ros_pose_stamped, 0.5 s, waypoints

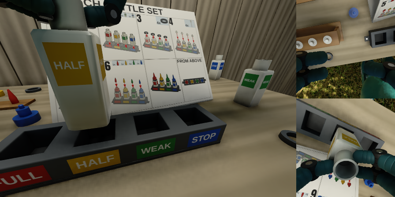R 307 74 169, -3 5 -100, -68 73 6, 21, tips 0 -21 129, 12 17 131, -12 17 131. L 322 299 306, 0 0 -100, 0 -100 0, 44, tips 0 31 129, 12 -30 130, -12 -30 130. Base. Head 0 25. Camera 189 0 147, 91 0 -42, 0 -100 0
right_pose: {position: {x: 0.3067, y: 0.0738, z: 0.1691}, orientation: {x: 0.364, y: -0.931, z: -0.029, w: 0.003}}
right_gripper: {position: 0.0212}
right_thumb: {thumb_x: 0.0000, thumb_y: -0.0212, thumb_z: 0.1292}
right_index: {index_x: 0.0115, index_y: 0.0168, index_z: 0.1306}
right_middle: {middle_x: -0.0115, middle_y: 0.0174, middle_z: 0.1307}
left_pose: {position: {x: 0.3218, y: 0.2993, z: 0.3056}, orientation: {x: 1.000, y: 0.001, z: 0.000, w: 0.000}}
left_gripper: {position: 0.0442}
left_thumb: {thumb_x: 0.0000, thumb_y: 0.0315, thumb_z: 0.1293}
left_index: {index_x: 0.0115, index_y: -0.0298, index_z: 0.1302}
left_middle: {middle_x: -0.0115, middle_y: -0.0298, middle_z: 0.1302}
base: {forward: 0.0000, left: 0.0000, turn_left: 0.000}
head: {pan: -0.001, tilt: 0.428}

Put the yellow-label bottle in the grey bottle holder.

right_pose: {position: {x: 0.3068, y: 0.0729, z: 0.1373}, orientation: {x: 0.372, y: -0.928, z: -0.025, w: 0.005}}
right_gripper: {position: 0.0066}
right_thumb: {thumb_x: 0.0000, thumb_y: -0.0141, thumb_z: 0.1261}
right_index: {index_x: 0.0115, index_y: 0.0099, index_z: 0.1268}
right_middle: {middle_x: -0.0115, middle_y: 0.0107, middle_z: 0.1278}
left_gripper: {position: 0.0444}
left_thumb: {thumb_x: 0.0000, thumb_y: 0.0315, thumb_z: 0.1292}
left_index: {index_x: 0.0115, index_y: -0.0301, index_z: 0.1303}
left_middle: {middle_x: -0.0115, middle_y: -0.0301, middle_z: 0.1303}
